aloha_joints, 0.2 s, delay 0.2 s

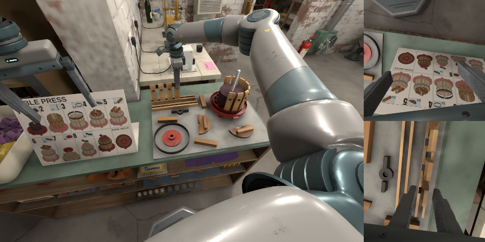R joints 102 32 -116 67 -73 77 -43, 749 -306 137, 0 0 -100, 96 -29 0, 33. L joints 112 35 -88 111 -68 97 -103, 520 144 334, 0 0 -100, 0 100 0, 128. Torso joints 669. Base. Camera 126 -34 610, 58 -28 -76, -44 -90 0
[1.953, 0.619, -1.537, 1.938, -1.189, 1.693, -1.793, 1.00, 1.776, 0.566, -2.016, 1.163, -1.272, 1.337, -0.759, 0.26, 0.669, 0.000, 0.000, 0.000]

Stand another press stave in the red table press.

[1.953, 0.619, -1.537, 1.938, -1.189, 1.693, -1.794, 1.00, 1.774, 0.565, -2.015, 1.158, -1.271, 1.338, -0.762, 0.00, 0.669, 0.000, 0.000, 0.000]
